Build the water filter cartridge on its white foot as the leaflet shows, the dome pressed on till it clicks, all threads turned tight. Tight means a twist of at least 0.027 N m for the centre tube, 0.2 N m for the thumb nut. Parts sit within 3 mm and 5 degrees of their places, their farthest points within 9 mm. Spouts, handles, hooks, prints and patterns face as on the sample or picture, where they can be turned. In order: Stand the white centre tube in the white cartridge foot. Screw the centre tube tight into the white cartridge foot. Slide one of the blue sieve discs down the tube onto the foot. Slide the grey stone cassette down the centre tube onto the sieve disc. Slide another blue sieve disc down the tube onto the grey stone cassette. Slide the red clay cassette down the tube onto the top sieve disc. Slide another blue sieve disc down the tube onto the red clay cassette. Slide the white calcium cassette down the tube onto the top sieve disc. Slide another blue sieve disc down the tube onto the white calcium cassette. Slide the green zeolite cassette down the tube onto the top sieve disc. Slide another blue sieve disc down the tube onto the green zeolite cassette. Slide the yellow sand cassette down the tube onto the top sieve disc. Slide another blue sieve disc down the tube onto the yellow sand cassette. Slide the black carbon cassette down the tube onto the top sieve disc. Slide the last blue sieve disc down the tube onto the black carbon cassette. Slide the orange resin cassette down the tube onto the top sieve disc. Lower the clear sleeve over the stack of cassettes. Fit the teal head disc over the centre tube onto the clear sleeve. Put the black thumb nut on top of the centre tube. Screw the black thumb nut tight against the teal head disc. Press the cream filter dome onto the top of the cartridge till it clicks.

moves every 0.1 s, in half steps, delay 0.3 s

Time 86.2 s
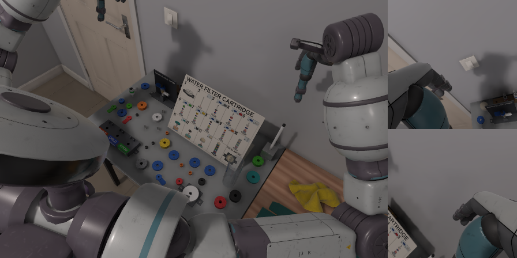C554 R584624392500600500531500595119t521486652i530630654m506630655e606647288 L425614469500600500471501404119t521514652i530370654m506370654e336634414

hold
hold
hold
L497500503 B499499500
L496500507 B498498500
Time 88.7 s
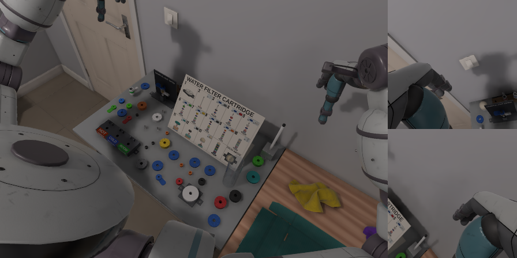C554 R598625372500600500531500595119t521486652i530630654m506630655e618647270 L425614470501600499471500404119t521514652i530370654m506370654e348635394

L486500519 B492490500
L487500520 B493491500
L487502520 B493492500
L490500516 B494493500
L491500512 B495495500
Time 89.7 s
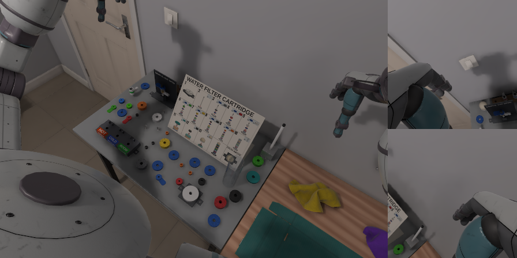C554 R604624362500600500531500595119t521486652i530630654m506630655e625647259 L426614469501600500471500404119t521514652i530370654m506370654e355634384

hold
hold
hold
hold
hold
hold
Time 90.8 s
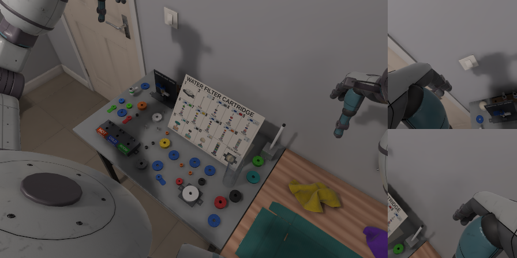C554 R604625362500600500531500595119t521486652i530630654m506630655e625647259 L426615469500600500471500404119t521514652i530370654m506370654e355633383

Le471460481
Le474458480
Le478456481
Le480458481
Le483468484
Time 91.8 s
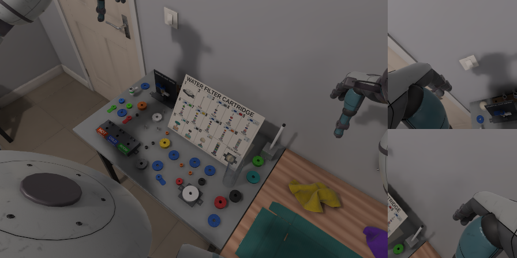C554 R604624362500600500531500595119t521486652i530630654m506630655e625647259 L425614469500600500471500404119t521514652i530370654m506370654e343613375

hold
Li498500500m500512500
Li495500500m500542491
Li493500499m501567464
Li494500499m502560445
Lm501533454
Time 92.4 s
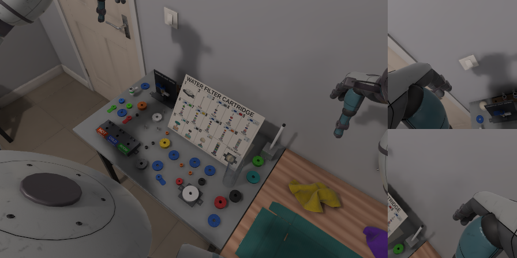C554 R604624362500600500531500595119t521486652i530630654m506630655e625647259 L425615469501600500471500404119t521514652i529370654m506377655e343613375

Lm501509473
Lm501502489
hold
hold
hold
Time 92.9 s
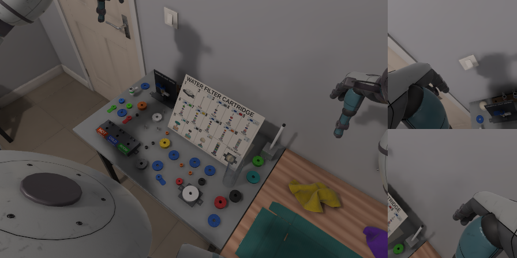C554 R604624362500600500531500595119t521486652i530630654m506630655e625647259 L425615469501600500471500404086t522514652i522371653m508445597e343613375

L511504496500502500500t500497501i500511502
L524510491t500493501i500514502
L547520484500506500500t500490501i500515501
L568528478500508502500t500489500i500512500
L586534470500510502500t499490500i499511500e525506516
L595538468500512502500t499490500i499511500e533504519
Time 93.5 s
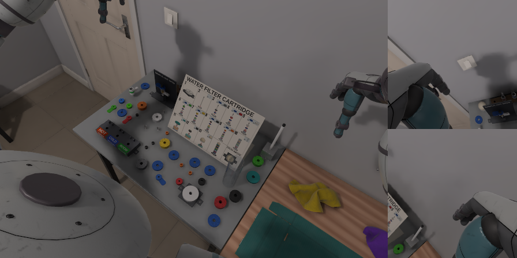C554 R604624362501600500531500595119t521486652i530630654m506630655e625647259 L428616468501600500470500405078t522511653i522380654m508446593e344614375

L600540465502512502500t500489500i500511500e535508520
L600542465500512500500t500489500i500511500e540514523
L599540467500512500500t501488500i501511500e544514524
L598542466500514500500t500489500i501511500e544510522
L599540467500514500500t500489500i501511500e550510523
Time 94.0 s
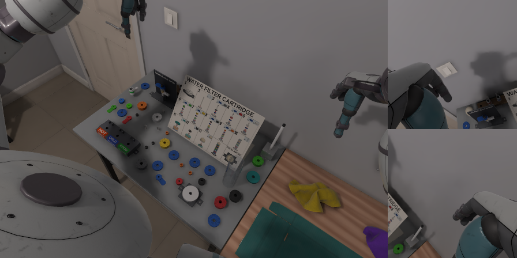C554 R604624362501600499531500595119t521486652i530630654m506630655e625647259 L450625461498600500461500408052t521494653i521398654m508446593e351616380

L599538467500512500500t500490500i500504500e551508521
L599542467500512500500t500490500i500504500
L599540467500512498500t500490500i500503500
L599542467500512498500t500499500i500504500m500500499
L598540466500512500500t501488497i502516496m500500497e565514520
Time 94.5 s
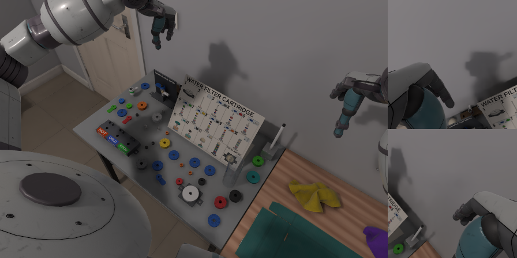C554 R604625362501600499531500595119t521486652i530630654m506630655e625647259 L479636451498600501450499413026t521476653i522413655m508446593e367619387

L599538467500514500500t500499500i500501500m500499500e566508517
L599540467500514500500i500499500m500500501e568510515
L599538467500512498500t501490498i501507498m500500499e571514513
L599544467500512498500t500501501i500497501m500500501e573518512
L599540469500514498500t500497500i500500501e574516510
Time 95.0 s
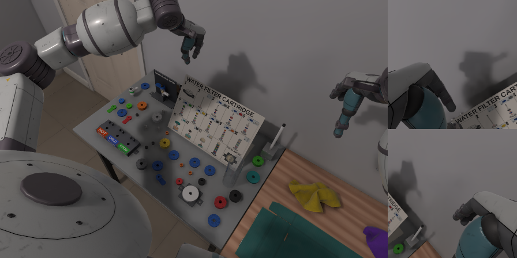C554 R604625362501600499531500595119t521486652i530630654m506630655e625647259 L502646443498600501441499419010t522465652i524424653m508446591e381622392

L599540469500514500500t499505501i498492502e576516507
L599542469500512500500i499496501e579520505
L599538469500512498500e580518501
L599544469500512498500e578522499
L599542469500512498500e581520495
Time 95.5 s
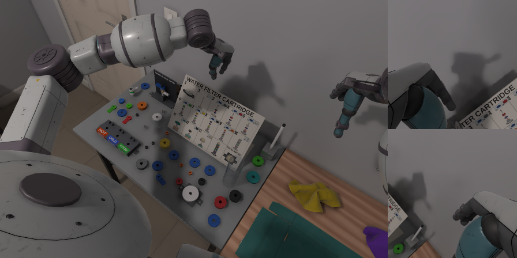C554 R604625362501600499531500595119t521486652i530630654m506630655e625647259 L529657434498600501432499427012t522465653i523420654m508446593e401626394

L597544468500514498500e584522492
L599542469500514498500e583520487
L599542469500512498500
L597546468500512498500
L597544470500512498500
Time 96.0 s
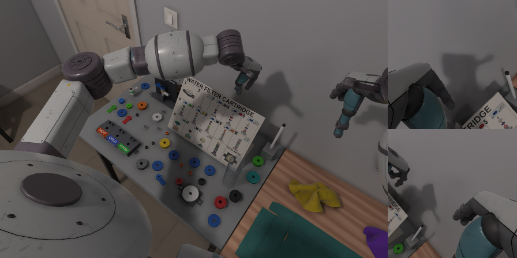C554 R604625362501600499531500595119t521486652i530630654m506630655e625647259 L555668426498600500424499435015t521467653i523417655m508445593e423631394

L597546470500514498500e588520472
L597548468500514498500e589514468
L595548470500512498500e585496466
L584548473500510498500e578500464
L570542479502508498500e567510466
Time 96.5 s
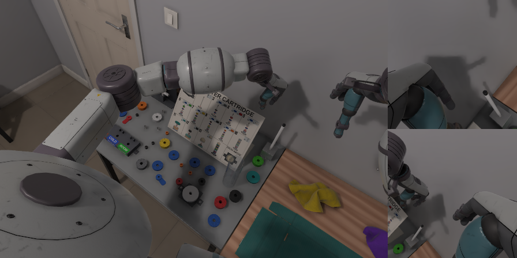C554 R604625362501600499531500595119t521486652i530630654m506630655e625647259 L582680418499600500416499445015t521467653i523417655m508445593e447637388

L546536486500506498500
L524528493500504498500
L506512501
L500504500
L500500502
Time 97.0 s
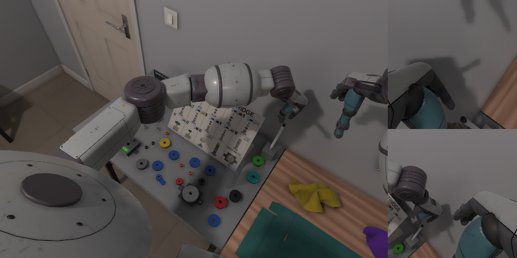C554 R604625362501600499531500595119t521486652i530630654m506630655e625647259 L602692410498600499412498453015t521467653i523417655m508445593e467639378

hold
L500502498
L498510498
L498522500
L498534500
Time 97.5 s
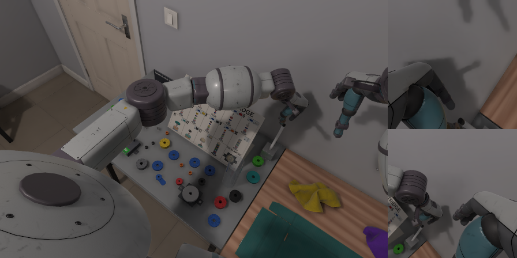C554 R604624362501600500531500595119t521486652i530630654m506630655e625647259 L603693411499600500412499453015t521467653i523417655m508445593e467640378

L498542500
L500540500
L500532500
L500518500
L500514500
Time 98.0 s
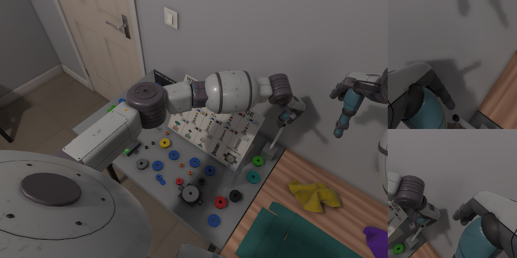C554 R604624362501600500531500595119t521486652i530630654m506630655e625647259 L603700411499600500412499453015t521467653i523417655m508445593e467644378

hold
hold
hold
Lt500499501i500503500
Lt500496501i501506500
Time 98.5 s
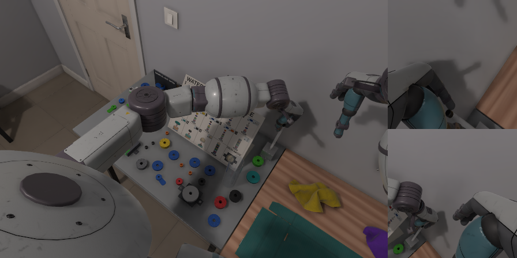C554 R604624362501600500531500595119t521486652i530630654m506630655e625647259 L603705410499600500412499453015t521467653i523417655m508445593e467647377

Lt500495500i501506500
Lt500494500i501506500
Lt500495500i501506500
Lt500496500i501506500
Lt500495500i501506500
Lt500495500i501506500
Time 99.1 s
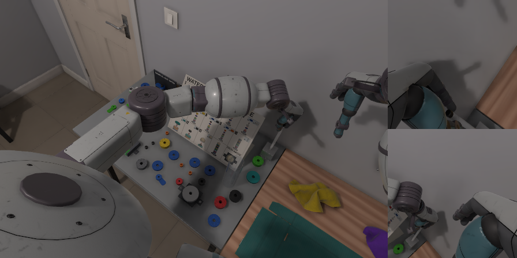C554 R604625362500600500531500595119t521486652i530630654m506630655e625647259 L603705411499600500412499453008t522462653i524423655m508445593e467647377

Lt500498499i500503499
Lt500494498i500507497m500500498
Lt501490496i501511495m500501496
Lt501488496i502512496
Lt502488496m500500496
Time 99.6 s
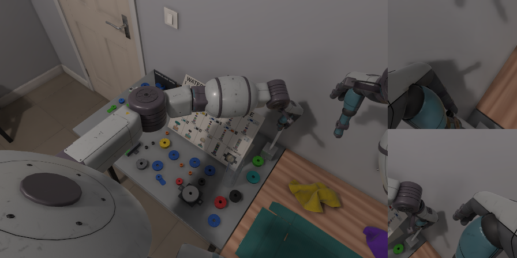C554 R604624362500600500531500595119t521486652i530630654m506630655e625647259 L603705411499600500412499453001t522458654i525429656m508445593e467647377

L500494500m500500496e500488502
L500486500m500500496
L500476500m500500496
L500470498
L500456500m500500496
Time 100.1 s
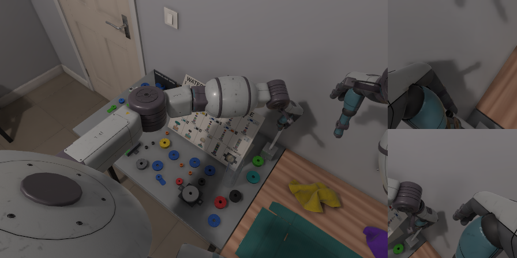C554 R604625362500600500531500595119t521486652i530630654m506630655e625647259 L603705411499600500412499453000t521457653i524430655m508446588e467646377

L497448495
L479452473496504499500m500500496
L461466446494506499500e446486529
L444478428491508496500m500499498e426496537
L436488418489510495500e420506536
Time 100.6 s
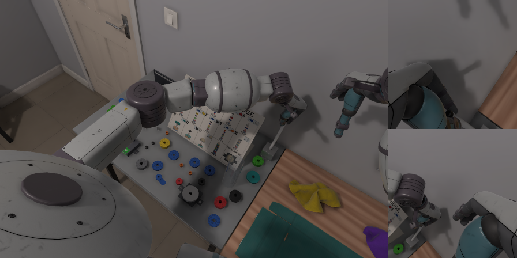C554 R604624362500600500531500595119t521486652i530630654m506630655e625647259 L603695410500600500412500453000t521457653i524430655m509446582e466642378

L433500414488510497500e421514532
L433500412488512497500e427514525
L431502413490512498500e428516521
L428502417490510498500e430516519
L421506419492508500500e431516518
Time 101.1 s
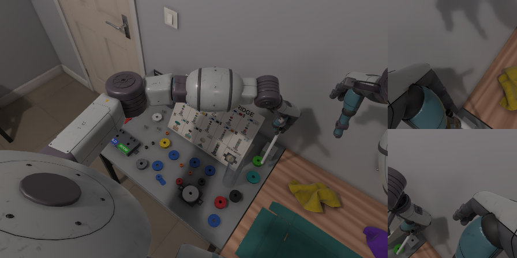C554 R604625362500600500531500595119t521486652i530630654m506630655e625648259 L589690392503600494408500460000t521457653i524430655m509445579e448641387

L416506426494508501500e429512515
L410504433496508501500e426508512
L405508438498506502500e422508511
L401506448500506502500e420504509
L397506455501506504500e417500506
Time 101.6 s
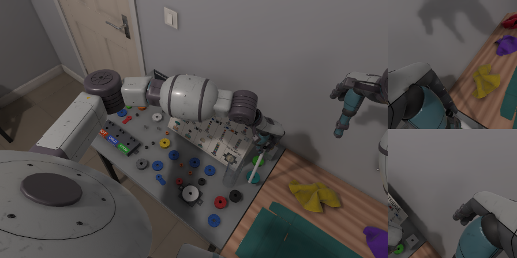C554 R604624362500600500531500595119t521486652i530630654m506630655e625647259 L570690370504599488405500468000t521457653i524430655m509445579e429645392

L395506465503504505500e413496503
L393508473503504503500e410496501
L392510478505504503500e406496498
L393510485507506506500e407494494
L402508491507504506500e412492489
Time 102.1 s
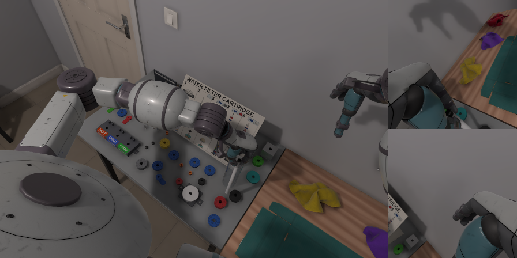C554 R604624362500600500531500595119t521486652i530630654m506630655e625647258 L541692356503600490404500473000t521457653i524430655m509445579e403645394

L413510493505504503500e419494486
L427512496505504503500
L437514496505504503500
L453512500503502503500
L465514501502500502500
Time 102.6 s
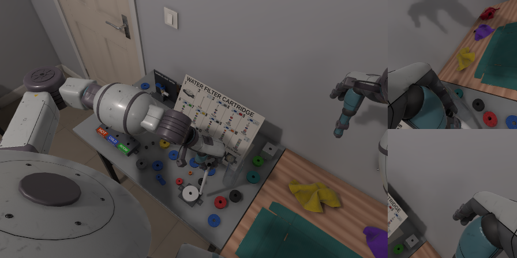C554 R604624362500600500531500595119t521486652i530630654m506630655e625647258 L515694354501600497403500476000t521457653i524430655m509445579e380645391

L480514500502500502500
L490512500
hold
hold
hold
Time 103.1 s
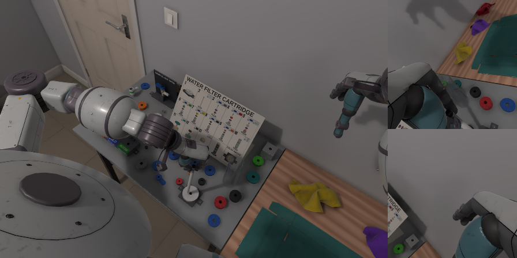C554 R604624362500600500531500595119t521486652i530630654m506630655e625647259 L505697353500600500403500477000t521457653i524430655m509445579e372646389

L500500500
hold
L500502500500500498500
L502502500501500496500
L502502500501500496500
L502502500501500496500
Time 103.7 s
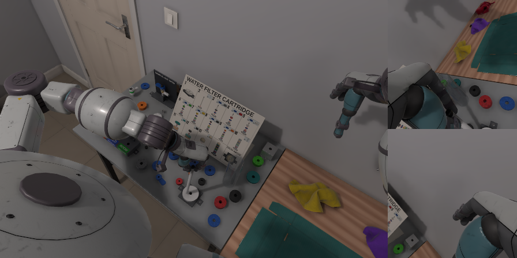C554 R604624362500600500531500595119t521486652i530630654m506630655e625647259 L505698353499600500403499477000t521457653i524430655m509445579e372646389

L502504500501500496500
hold
L500502500500500498500
hold
L502502500500500498500
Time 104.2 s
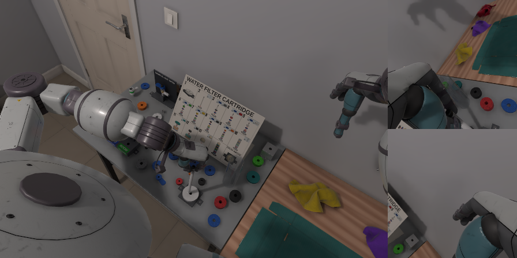C554 R604625362500600500531500595119t521486652i530630654m506630655e625647259 L506699354503600501403503478000t521457653i524430655m509445579e370648388

hold
L500500500498500498500
L500500500
L500500500500500498500
hold
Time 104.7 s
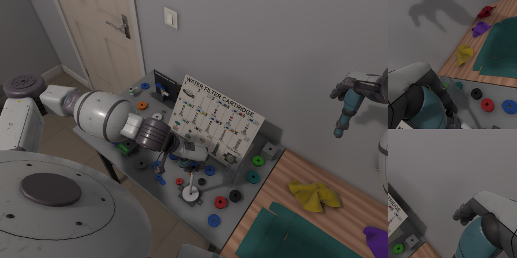C554 R604625362500600500531500595119t521486652i530630654m506630655e625647259 L506699354504600501403504478000t521457653i524430655m509445579e370649388

L500500498
hold
hold
hold
L502502500
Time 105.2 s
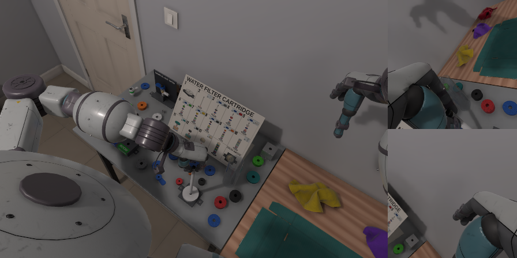C554 R604624362500600500531500595119t521486652i530630654m506630655e625647259 L506699354505600501403505478000t521457653i524430655m509445579e369650388

L502504500
L500506500
L500506500
L500508500
L500508500t502490498i502513496m500499499
L500510500
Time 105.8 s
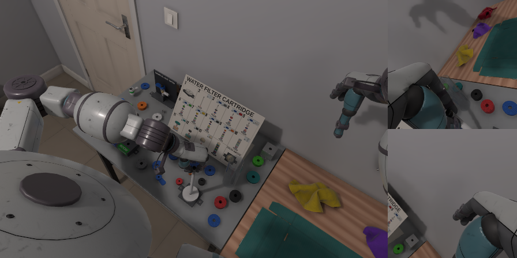C554 R604625362500600500531500595119t521486652i530630654m506630655e625647259 L506700353505600501403505478000t521457653i524430655m509445579e370650388

L500508500
L500506500
Lt502487496i501509496
hold
hold
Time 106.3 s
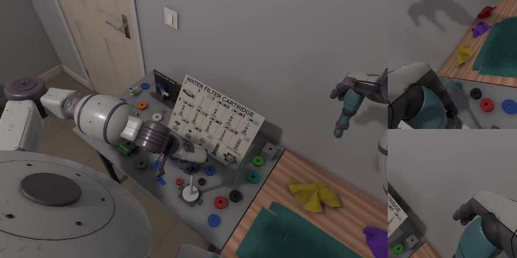C554 R604624362501600500531500595119t521486652i530630654m506630655e625647259 L506702354505600501403505478001t521459654i525432655m509444578e369652387

L498502500500516500500e488486499
L494500501500534500500
L496502501500550500500
L498502502500562502500e499448506
L500500502500568502500
L502500502500568502500
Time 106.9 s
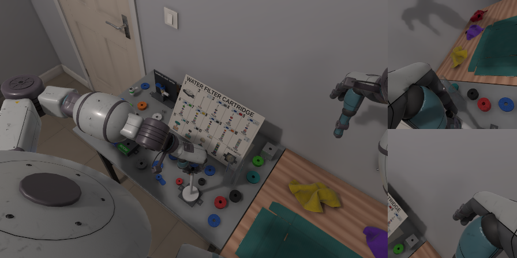C554 R604624362500600500531500595119t521486652i530630654m506630655e625647259 L505702353505600501401505489000t521458653i524431655m509444578e368649387

L502500502500568502500e534494512
L502500502500568502500e544498514
L503500503500576502500
L504500501502586502500e578520517
L504502501502596502500
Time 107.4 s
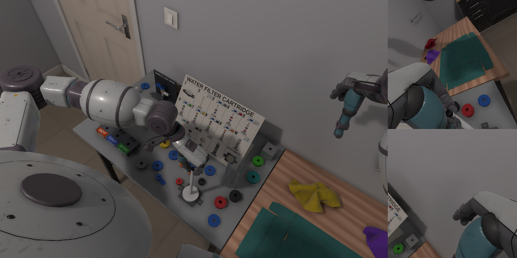C554 R604625362501600500531500595119t521486652i530630654m506630655e625647259 L505702353503600499411503546000t522457653i524430655m509444578e371641389

L504502501502602502500e611510516
L504500501503608503500
L504500499503610503500e623492509
L504502499503610503500
L502500498504610501500e611482498
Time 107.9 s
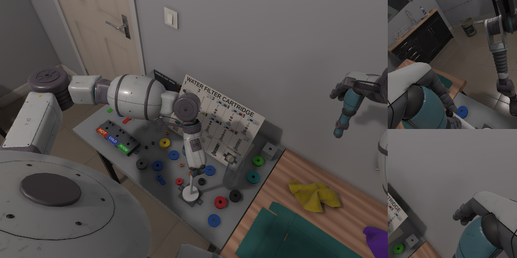C554 R604624362501600499531500595119t521486652i530630654m506630655e625647259 L505702353502600498471502596000t522457653i524430655m509444578e391646393

L502500498504594501500
L504500499504554501500
hold
hold
hold
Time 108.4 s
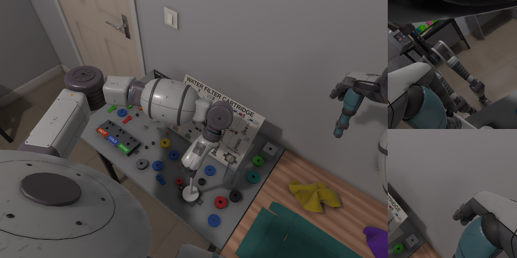C554 R604624362501600499531500595119t521486652i530630654m506630655e625647259 L505702353501600500561499579000t523457653i524430655m509444578e418644394

Lt499494499i501508498e504484501
L504500499502496500500t500499500i500501500e502476502
L504500501500488500500t500501500i500499500e496484501
L504502501500478500500
L502502500500446500500t500501499i500500499e456506503
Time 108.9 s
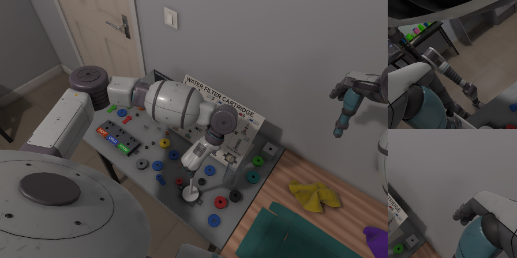C554 R604624362501600499531500595119t521486652i530630654m506630655e625647259 L505702353501600501567499574000t523457653i524430655m509444578e420642394

L500502500500414500500t500502500i500500499
L499498504498398498500t500505500i499497500e399506502
L499498504498394498500i499496500
L499498504498392498500t500502500e387494494
L498500500498394498500i500498500m500500502
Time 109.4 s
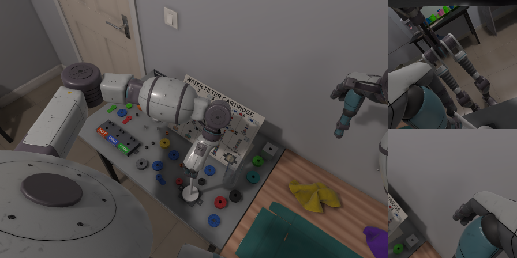C554 R605625362500600500531500595119t521486652i530630654m506630655e625647258 L506703353499600502535498594003t523459653i524427655m509444578e412641394

L500496502499400496500t499499500i500498500e401478486
L498498500499408496500i500498500m500502508
L498498500499416496500t499500500m500502510
L498498500499426496500e450462487
L500498500500432498500m500499505
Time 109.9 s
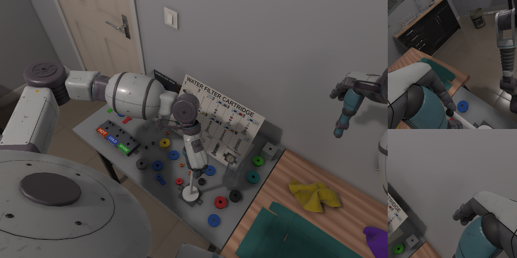C554 R604625362500600500531500595119t521486652i530630654m506630655e625647258 L506703353498600502444498583009t523462653i524423655m509444580e386639393

L500498500500434498500m500500503e475458492
L498500498500436498500m500500503
L496498499500440498500e489490495
L496500499500440498500
L498500500502434500500m500500501
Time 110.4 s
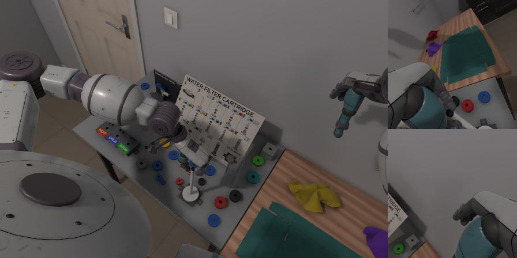C554 R604624362500600500531500595119t521486652i530630654m506630655e625647259 L506703354498600500404498529008t522462653i524422655m509446590e374629390

L500500498502426500500
L502498498502418498500e548530513
L502500498502410500500
L500500498502402500500e604526519
L500500498502396500500
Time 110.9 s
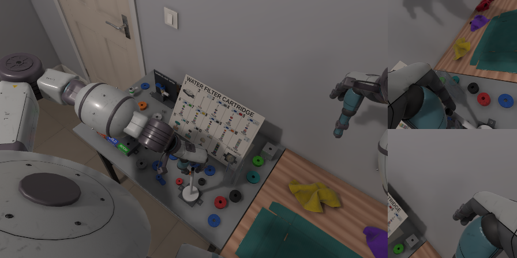C554 R604624362501600500531500595119t521486652i530630654m506630655e625647259 L505703353499600499405498469008t522462653i524422655m509446593e375632391

L500498500503404503500e627526511
L500500498503442503500
hold
L498500500503496503500
L498498500502500502500
